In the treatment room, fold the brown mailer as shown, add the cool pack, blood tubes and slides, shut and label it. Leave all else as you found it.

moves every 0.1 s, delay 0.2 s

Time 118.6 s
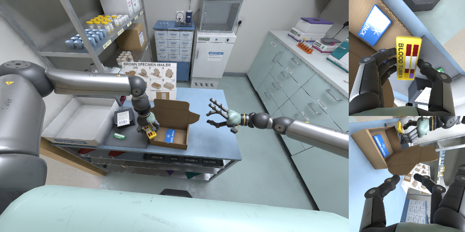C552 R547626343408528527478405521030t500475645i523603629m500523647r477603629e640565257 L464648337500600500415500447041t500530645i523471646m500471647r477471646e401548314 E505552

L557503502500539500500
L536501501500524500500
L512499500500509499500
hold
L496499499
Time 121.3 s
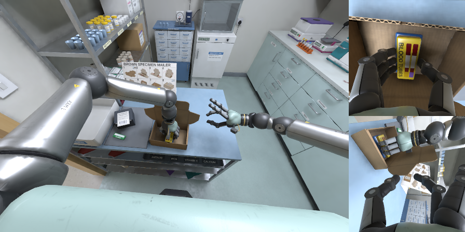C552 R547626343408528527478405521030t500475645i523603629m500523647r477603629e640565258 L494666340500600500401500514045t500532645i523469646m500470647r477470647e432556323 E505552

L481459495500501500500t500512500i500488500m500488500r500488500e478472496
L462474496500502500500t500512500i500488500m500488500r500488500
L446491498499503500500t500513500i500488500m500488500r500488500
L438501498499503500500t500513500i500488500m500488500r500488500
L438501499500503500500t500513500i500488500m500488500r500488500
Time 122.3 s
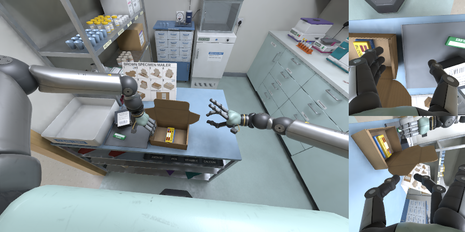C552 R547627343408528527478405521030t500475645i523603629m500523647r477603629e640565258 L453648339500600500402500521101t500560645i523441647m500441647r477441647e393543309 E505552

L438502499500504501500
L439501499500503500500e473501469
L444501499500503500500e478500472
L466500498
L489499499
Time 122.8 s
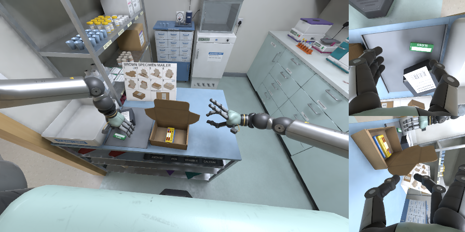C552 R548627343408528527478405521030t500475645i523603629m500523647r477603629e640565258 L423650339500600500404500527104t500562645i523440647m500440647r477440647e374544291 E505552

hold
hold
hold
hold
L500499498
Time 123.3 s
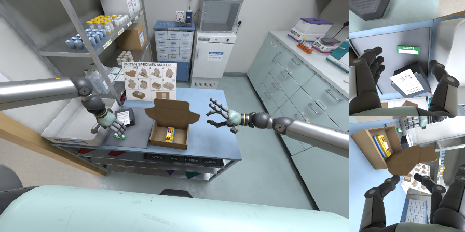C552 R548626343408528527478405521030t500475645i523603629m500523647r477603629e640565258 L411649339500600500404500529104t500562645i523440647m500440647r477440647e370544286 E505552

hold
hold
hold
L497516504t500497500i500503500m500502500r500502500e504511507
L494532509i500501500m500499500r500501500e507519512
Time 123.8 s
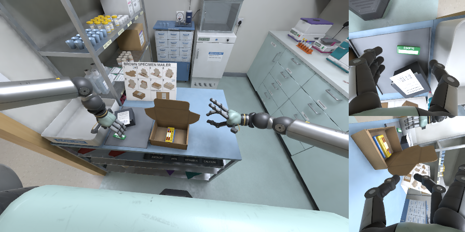C552 R548626343408528527478405521030t500475645i523603629m500523647r477603629e640565258 L411649339500600500404500529104t500562645i523440647m500440647r477440647e370544286 E505552

L494542506t500493500i500502500m500502500r500502500
L497541503t500498500i500502500
L499533499i500501500m500500499
L501520499t500496500i500503500m500502500r500503500e504516504
L500509498t500501500i500501500r500501500e500512499
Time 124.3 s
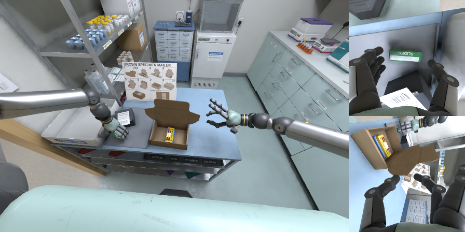C552 R548627343408528527477405521030t500475645i523603629m500523647r477603629e640565258 L409666342500600500404500529098t500558645i523442647m500441647r477441647e374552291 E505552

Lt500498500i500502500r500501500e500506500
Lt500502500i500499500m500501500
L500499499500501500500i500499500
hold
hold
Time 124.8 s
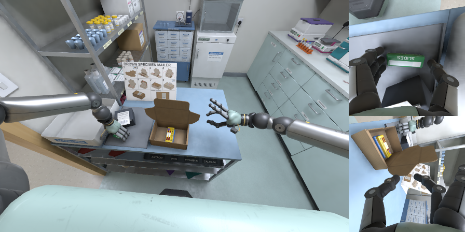C552 R548626343408528527477405521030t500475645i523603629m500523647r477603629e640565258 L409671342500600500404500529096t500557645i523443647m500443647r477443647e374556291 E505552

Lt500499500i500501500m500501500r500501500
Lt500496500i500505500m500504500r500505500
Lt500492500i500508500m500508500r500508500
Lt500489500i500511500m500510500r500511500
Li500512500m500511500r500512500
Li500512500m500511500r500512500
Lt500504500i500499500m500501500r500498500
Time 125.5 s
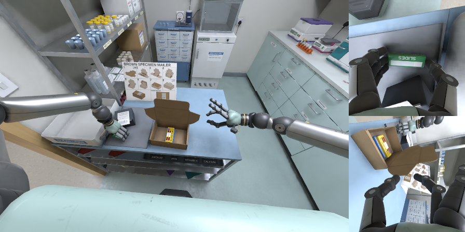C552 R548626343408528527478405521030t500475645i523603629m500523647r477603629e640565258 L409671342500600500405500530082t500551645i523451647m500450647r477451647e374556291 E505552

Lt500498500i500497500m500503500
Lt500492500i500497500m500504500r500495500
Li500502500m500504500r500499500
L500498499t500488500i500507500m500508500r500509500
L500490499i500508500m500510500
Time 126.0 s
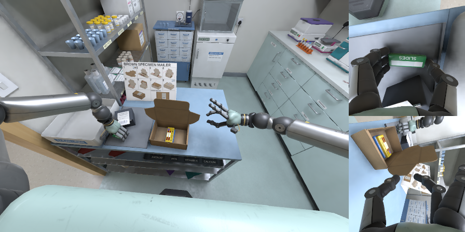C552 R548626343408528527478405521030t500475645i523603629m500523647r477603629e640565258 L409671342500600500405500530081t500551645i523454647m500451647r477452647e374556291 E505552

L501480499m500512500
L501468499t500489499m500514499
L501458499t500488499m500515500
L500454499e495481493
L500457499
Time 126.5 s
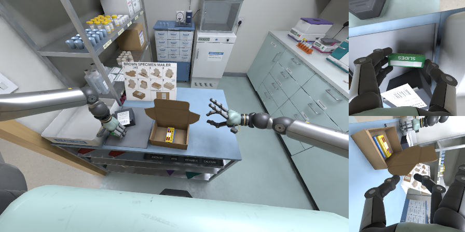C552 R548626343408528527478405521030t500475645i523603629m500523647r477603629e640565258 L409663342500600500405500530080t500549646i523460647m500451647r477460647e372553289 E505552

L500473499
L500491499m500517499
hold
hold
hold
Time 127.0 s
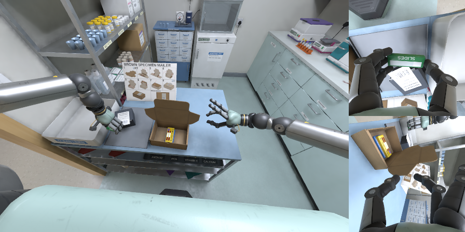C552 R548627343408528527478405521030t500475645i523603629m500523647r477603629e640565258 L409647342500600500405500530079t500548645i523461647m500450647r477460647e369548286 E505552

hold
L527498497500498500500
L554497496500496500500
L568497496501495500500e529497535
L568497496501495500500e533497536
L566497496500495500500e539500537
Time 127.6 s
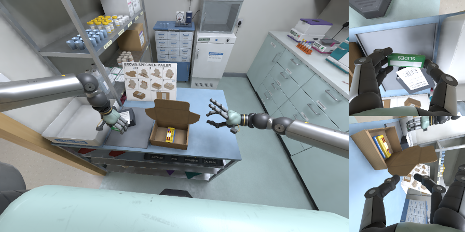C552 R548627343408528527477405521030t500475645i523603629m500523647r477603629e641565258 L421647341500600500404500527079t500548645i523461647m500450647r477461647e374548291 E505552

L565499495500496500500e542502536
L565501496500497500500e550495536
L565502497500497500500e553492533
L565504498501497500500e555499529
L565507498e557506525
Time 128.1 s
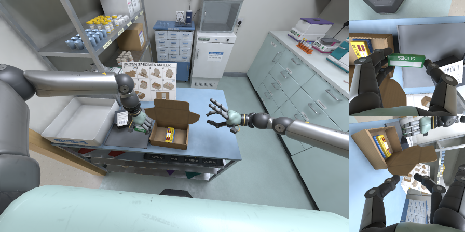C552 R547626343408528527478405521030t500475645i523603629m500523647r477603629e640565258 L453646339500600500402500520079t500548645i523461647m500450647r477461647e395546310 E505552

Re499501503 L565506498500498499500e558509521
L560506498500498499500e556511514
L536504498e535507507
L512499499
hold
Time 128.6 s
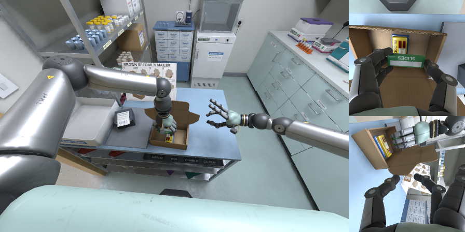C552 R547627343408528527478405521030t500475645i523603629m500523647r477603629e640565258 L491650338499600500401499515079t500548645i523461647m500450647r477461647e425548322 E505552

hold
hold
hold
hold
L498500500
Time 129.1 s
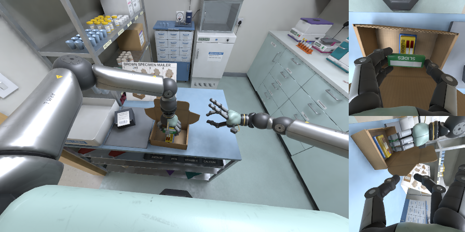C552 R547626343408528527477405521030t500475645i523603629m500523647r477603629e640565258 L495650338500600500401500515079t500548645i523461647m500450647r477461647e428548323 E505552

hold
hold
L499499499
hold
L500505500
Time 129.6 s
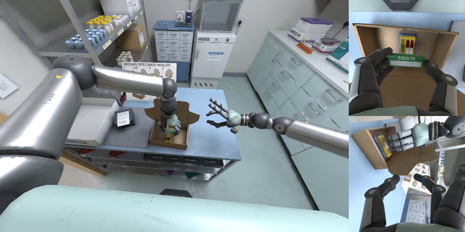C552 R547626343408528527478405521030t500475645i523603629m500523647r477603629e640565258 L494650338500600500401500515079t500548645i523461647m500450647r477461647e428548323 E505552

L500517503
L499525503
L499527502
L499523500
L499516498
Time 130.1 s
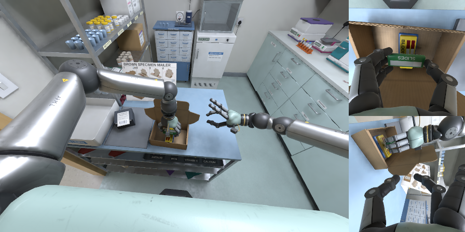C552 R547626343408528527478405521030t500475645i523603629m500523647r477603629e640565258 L494655339500600500401500515079t500548645i523461647m500450647r477461647e429552323 E505552

L499507498
L499502499
hold
hold
R492496503492501505500 Lt500491500m500512500
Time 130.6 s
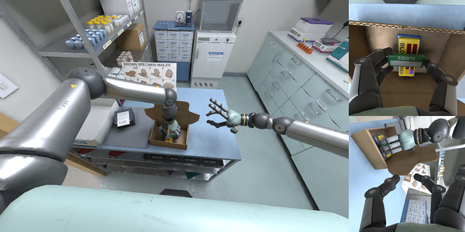C552 R547626343408528527478405521030t500475645i523603629m500523647r477603629e640565258 L495664339500600500401500515079t500548645i523461647m500450647r477461647e431557323 E505552

R485493506484503509500 Lt500497500i500501500m500504500r500501500
R481492508481504510500 L498498499t500501500i500499500m500499500r500499500
R481491508481504509500 L498497499
R482491507481503510500 L499495499t500501500i500498500m500499500r500498500
R483491507481503510500 L499492499t500501500i500498500r500498500
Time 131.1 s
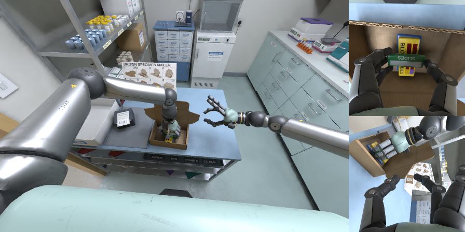C552 R543624345406523526488409539030t500475645i523603629m500523647r477603629e638568261 L494664339500600500401500515081t500549645i523461647m500449647r477461647e431557323 E505552

R482492508481503510500 L499489499t500503500i500496500m500497500r500496500
R482491508481502509500 L500489498501499500500t500507500i500489500m500493500r500489500
R482491508481502509500e490508514 L500492493506497499500t500509500i500481499m500489500r500481499
R483492507482502509500 L499496487511495498500t500511500i500476498m500486500r500477498
R489495503489501506500 L499498483514493497500t500513500i500475497m500486499r500476497
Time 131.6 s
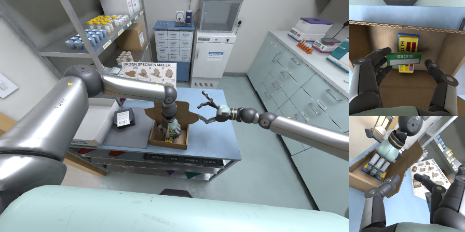C552 R533620350404515524506428570030t500475645i523603629m500523647r477603629e634573266 L495660339500600501401500514088t500551645i523457647m500445647r477457647e430555323 E505552

L500498483514493497500t500509500i500480497m500488499r500481497
L501497484514493497500t500505500i500494499m500497500r500494499e502501501
L501498485513494496500t500501499i500506501m500504500r500505501e504500501
L500498490508496497500i500510502m500508501r500509502e503501500
Lm500507501
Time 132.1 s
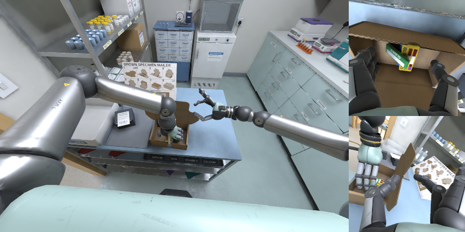C552 R529618352403511523512442581030t500475645i523603629m500523647r477603629e632576269 L495659332503597524400503502121t500565645i523427644m500426646r477428644e427555323 E505552

Lt500501500
Lm500503500
R496499499 L499500498m500503500
R486497500 L499500496
R475496502502500499500 L499501493
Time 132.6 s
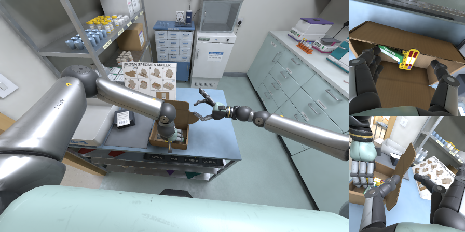C552 R529618352403511523512442581030t500475645i523603629m500523647r477603629e632576269 L495658330504595531400505499112t500565645i523436646m500435647r477436646e428555323 E505552

R470497503512500498500 L499502492
R472498503524500497500 L499502492
R482500501536498496500e490505512
R493500499545498495500e493503508
R499500496545504493500e500502499
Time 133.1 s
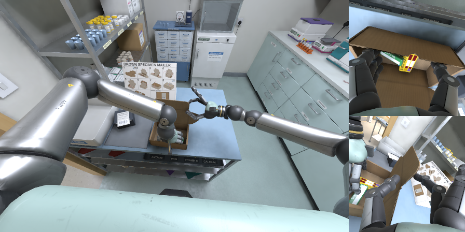C552 R519617353403510524511433573030t500475645i523603629m500523647r477603629e628578274 L495659327504595530400505499110t500565645i523437646m500437647r477436646e429556323 E505552

R499501491540511492500e504504491
R498503488538515493500e503510489
R498506488538514494500
R498510490537509495500
R498513493535503495500m500499499
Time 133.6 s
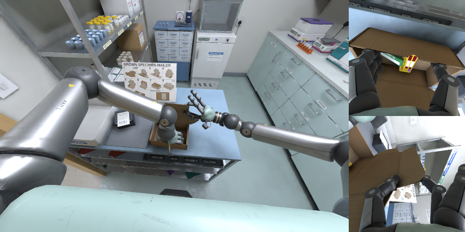C552 R516618352406500535503400506031t500475645i523603629m500524647r477603629e628581272 L495660327504595530400505499110t500565645i523437646m500437647r477436646e429557323 E505552

R499516495531498494500
R499519496524496493500t500497501m500496499
R499521498513497495500t500496501m500494499 Li500501501
R499523499503499499500t500501500i500499501r500499501
R499523501492501502500t500505499i500496504m500488497r500496504
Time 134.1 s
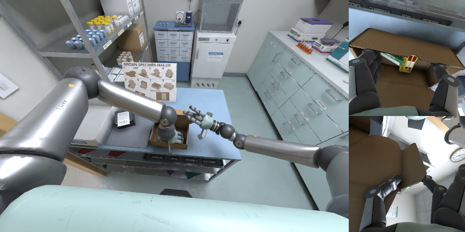C552 R516623348409483537494415447031t500478644i523603629m500527647r477603629e623589273 L495660327504595530400505499110t500565645i523437646m500437647r477436646e429557323 E505552

R499521502484503504500t500509497i500494505m500482494r500494505e494511498
R499513501488502503500t500509497i500494505r500494505 Li500502500
R499506500495501501500t500495501i500502498m500495499r500503498
Ri500505496m500499501
hold
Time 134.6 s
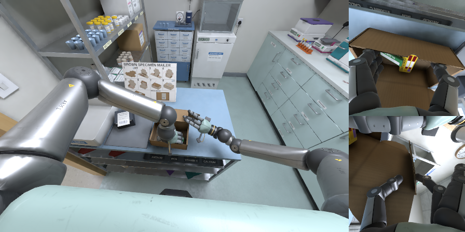C552 R515633348410484540495412453022t500483643i523598633m500523646r477598633e620594273 L495660327504595530400505499110t500565645i523437647m500437647r477436646e429557323 E505552

Rt500495501
R499494498502498498500t500494500m500499499
R498484496505496496500t500491500m500503499
R498479496497497499500t500489500m500507498
R499480497485501503500t500488501m500511499
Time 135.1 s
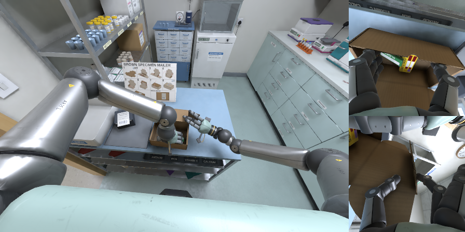C552 R516633348410485540494412453034t500476645i523603629m500527648r477602629e621594273 L495660327504595530400505499110t500565645i523438647m500437647r477436646e429557323 E505552

R503482497475504505500t500487500m500514499 L499492500i500499500
R510485498471504505500t500488500m500512500 L499482502
R522489497474503505500m500506500e518480485 L500473502
R533494494480502503500 L500469499e504467500
R528498495489501502500 L500476497e507470500
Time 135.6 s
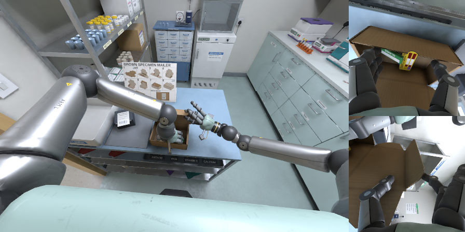C552 R517624347411492544497403475060t500462645i523603629m500540646r477602629e628586268 L495658327504595530400505499110t500565645i523438647m500437647r477436646e428554323 E505552

R513499497496500501500 Le504487500
L498498499500500500500
R497500500
L498500500
hold
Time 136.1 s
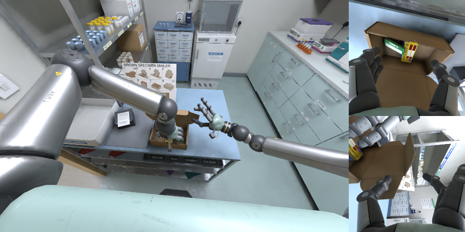C552 R528623346412499547501400501070t500456645i523603629m500543646r477602629e634580262 L495648327504595531400505499110t500565645i523437647m500437647r477436646e429545323 E505552

hold
L500499498
hold
L499499499
hold
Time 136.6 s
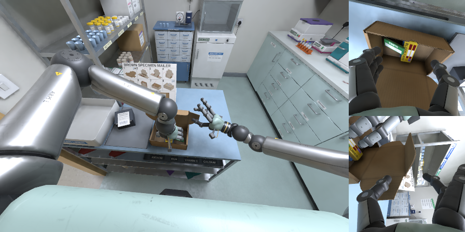C552 R528623346412499547501400500070t500455645i523603629m500543646r477602629e634580262 L495648327504595531400505499110t500565645i523437647m500437647r477436646e429545323 E505552

hold
Li500499500
Lt500502500i500491498m500498500r500493499
Lt500506500i500477493m500494500r500482495
Lt500509500i500472490m500491500r500469488
Lt500509500i500473488m500491500r500470486
Li500482490
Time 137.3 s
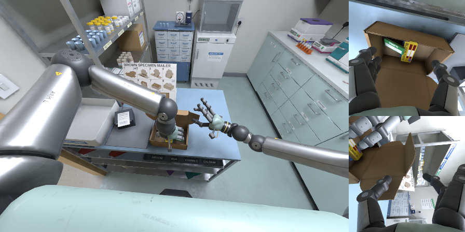C552 R528623346412499547501400500070t500455645i523603629m500543646r477602629e634580262 L495648327504595531400505499114t500567645i523429645m500435647r477430645e429545323 E505552

Li500490492
Li500494495r500494495
Lr500496497
R500496499 L493499499499501498500t500497500m500503500e490497498
R503485500500500498500 L476497499495503493500t500494500m500506500e452495489
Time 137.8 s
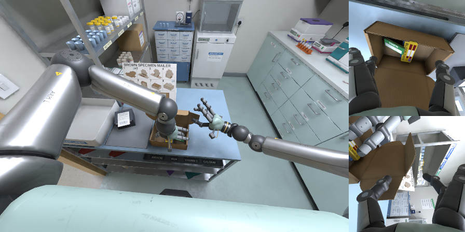C552 R528623346412499547501400500070t500455645i523603629m500543646r477602629e634580262 L495648327504595531400505499126t500576645i523401632m500426647r477399631e429545323 E505552

R506475502501500497500 L460494499491505488500t500491500m500509500e416498475
R504474502502498494500 L451493499489506485500t500489500m500510500e402505460
R498483502503496487500 L450492500489506484500t500490500m500511500e409509449
R495492503503494481500 L451493500489506484500t500491500m500511500e422509443
R495496504504492477500 L449491501489507483500t500494500m500511500
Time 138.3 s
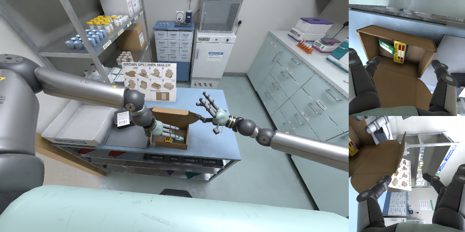C552 R531614347411505546494400498070t500455645i523603629m500543646r477602629e637574260 L479645327523596517403522505111t500565645i523398630m500437647r477397629e400543313 E505552

R495496504505489474500 L443488503489509482500t500494500m500511500
R493496504505486473500 L446477508492512485500t500494500m500511500
R492495505505483473500 L457461515497516490500t500493499m500509499
R493495506504481474500 L470449521501520495500t500492499m500504499
R494496506503480476500 L479445524503522498500t500492500m500503500e511473513
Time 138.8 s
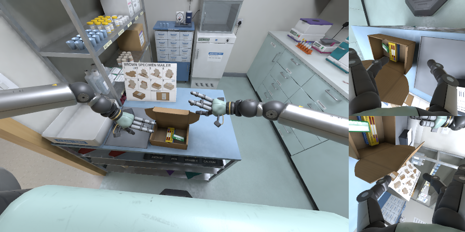C552 R528613349413537533456411486070t500455645i523603629m500543646r477602629e637561267 L454638330549587497414549513088t500557646i523398629m500451647r477397629e368548282 E505552

R493496505502478478500e468464543 L497453527504523499500
R493497504501476479500e459461544 L519468531505523498500t500500501m500507500r500501501
R492496505499475481500 L537483532506522497500t500502500m500501500r500501500
R491497506498474483500 L545493532505520497500t500499499
R493497504498481488500 L547497530505519496500t500495499r500499499
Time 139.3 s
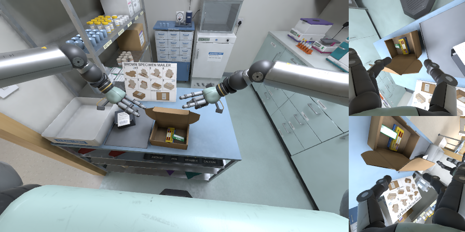C552 R524611352432573502434440455070t500455645i523603629m500543646r477602629e622543288 L450613345551584481432553551072t500549646i523398629m500459647r477398629e374536290 E505552

R497498500499491494500 L547498529505518495500t500498499m500499500
R501499497 L536498519504513496500t500496500i500501500m500506500r500497498
L519498507t500499500i500500499m500499500r500497497
L504498499501501500500t500498500i500499499m500501500r500498498
L498499498501500500500t500498500m500497500
